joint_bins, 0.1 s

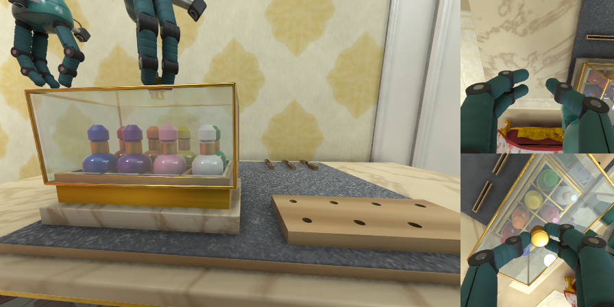R joints 155 24 -88 80 -53 90 44, 393 129 988, -3 -6 -100, -75 -66 7, 14, tips 0 -15 144, 12 17 146, -12 16 146. L joints 145 98 -89 99 -67 106 -56, 465 373 1021, 1 -1 -100, 0 -100 1, 22, tips 0 20 145, 12 -19 146, -12 -19 147. Torso joints 338. Base. Head 5 8. Camera 182 8 918, 99 9 -14, 9 -100 0

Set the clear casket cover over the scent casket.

127 128 127 130 127 126 129 0 128 128 128 128 128 128 128 128 128 128 128 128 128 128 128 128 45 128 128 128 128 128 128 128 128 128 128 128 128 128 128 128
